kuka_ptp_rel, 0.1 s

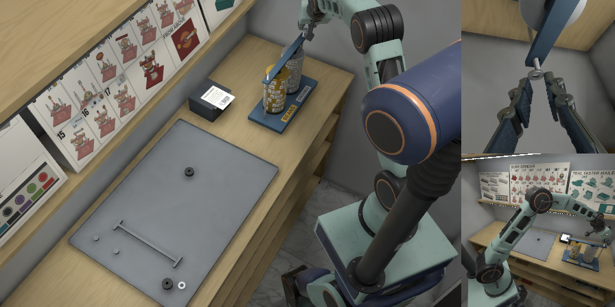R joints 1 41 -11 80 -3 24 16, 762 -143 266, 57 -22 -80, 36 93 0, 20. Torso joints 387. Base. Camera -323 571 1252, 55 -22 -81, -37 -93 0

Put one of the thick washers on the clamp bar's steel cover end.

PTP_REL {A1 -0.45, A2 -0.31, A3 -0.38, A4 0.76, A5 -0.17, A6 -0.87, A7 0.38}
GRIP(14.5)
